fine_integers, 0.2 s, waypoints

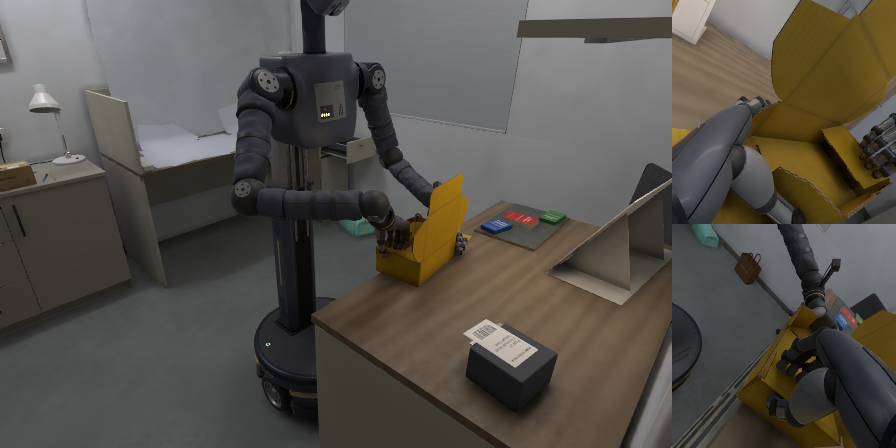R 454 -115 894, -3 13 -99, -25 96 13, 33, tips 15 23 124, 21 71 125, 4 71 125, -12 69 122, -27 74 109. L 482 76 857, 1 -97 -23, -100 0 -6, 96, tips 15 33 110, 21 -125 111, 4 -126 112, -13 -121 113, -26 -118 92. Base. Camera 1060 -906 1442, -65 63 -43, 70 71 -1
45442,-11477,89442,4004,-30965,-2028,3321,1519,2254,12400,2116,7078,12539,390,7070,12491,-1235,6864,12194,-2742,7403,10948,48208,7614,85662,13549,-14217,11346,9600,1540,3288,11017,2105,-12547,11119,387,-12630,11175,-1254,-12109,11270,-2636,-11755,9172,0,0,0

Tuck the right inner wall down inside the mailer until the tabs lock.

45847,-11644,86621,4029,-31147,-266,3097,1517,2057,12394,2116,6578,12539,387,6757,12496,-1235,6264,12194,-2742,7003,10948,47995,7338,84146,13322,-13415,11136,9552,1482,3123,11096,2101,-12531,11135,385,-12589,11121,-1274,-12114,11271,-2788,-11699,9235,4,-1,3
